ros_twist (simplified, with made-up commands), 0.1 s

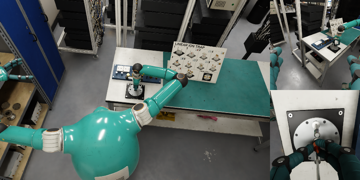R 372 -333 63, 0 0 -100, 92 -40 0, 2, tips 0 -10 144, 12 9 146, -12 9 146. L 419 318 450, 35 -87 -34, -92 -38 2, 126, tips 0 75 145, 12 -74 147, -12 -74 147. Base. Camera -393 -2 1272, 51 -22 -83, -32 -95 5

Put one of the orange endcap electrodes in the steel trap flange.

right_twist: {linear: {x: -0.003, y: 0.006, z: -0.011}, angular: {x: -0.13, y: -0.37, z: 0.00}}
right_gripper: {position: 0.000}
right_thumb: {thumb_x: 0.000, thumb_y: 0.000, thumb_z: 0.000}
right_index: {index_x: 0.000, index_y: 0.000, index_z: 0.000}
right_middle: {middle_x: 0.000, middle_y: 0.000, middle_z: 0.000}
left_twist: {linear: {x: 0.000, y: 0.000, z: 0.000}, angular: {x: 0.00, y: 0.00, z: 0.00}}
left_gripper: {position: 0.126}
left_thumb: {thumb_x: 0.000, thumb_y: 0.000, thumb_z: 0.000}
left_index: {index_x: 0.000, index_y: 0.000, index_z: 0.000}
left_middle: {middle_x: 0.000, middle_y: 0.000, middle_z: 0.000}
cmd_vel: {linear: {x: 0.000, y: 0.000}, angular: {z: 0.00}}
